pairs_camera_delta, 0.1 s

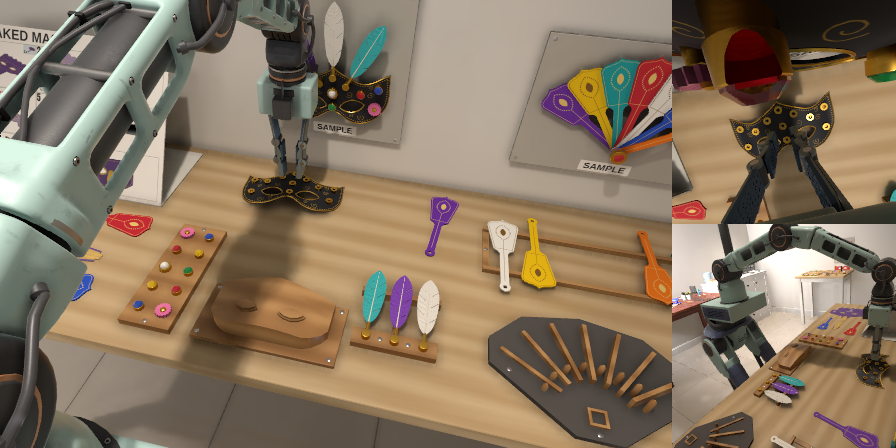R -88 -114 930, -3 74 67, 99 13 -10, 21. Camera 615, 3 -74 -67

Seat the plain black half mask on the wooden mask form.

position x=+0 y=+5 z=+6
